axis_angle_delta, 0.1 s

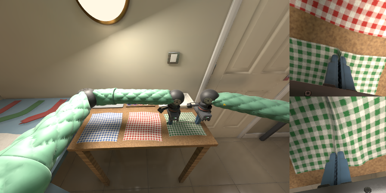R 564 -378 13, 0 0 -100, 100 -2 0, 2. L 569 -194 13, 0 0 -100, 100 -1 0, 2. Base. Camera 148 -9 533, 81 -3 -58, -4 -100 0

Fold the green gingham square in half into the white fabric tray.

right position: 0.1 0.0 0.5; rotation: 0.12 -0.99 -0.01 0.4; gripper: 0.2
left position: 0.0 0.0 0.4; rotation: -0.69 0.67 0.25 0.1; gripper: 0.0
